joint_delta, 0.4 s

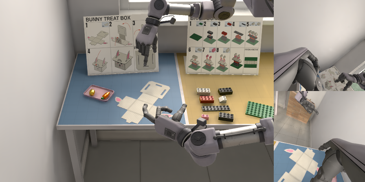R joints -6 23 104 -126 76 122, 376 -188 230, 0 0 -100, 48 88 0, 72, tips 15 -12 123, 26 105 125, 5 44 74, -11 40 66, -27 38 60. L joints -22 30 95 136 -53 -27, 333 185 262, 1 -100 0, -100 -2 -7, 79, tips 16 23 119, 20 -31 83, 5 -111 124, -11 -33 67, -26 -32 62. Torso joints 639. Base. Camera 418 1032 985, 1 -79 -61, -100 0 -1

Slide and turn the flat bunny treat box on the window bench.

R501502505501503506500t500500500i500499500m500500501r500500500l500500500 L497505509502506504501t500500500i500500500m500500500r500500500l501500500 T459 B500500500
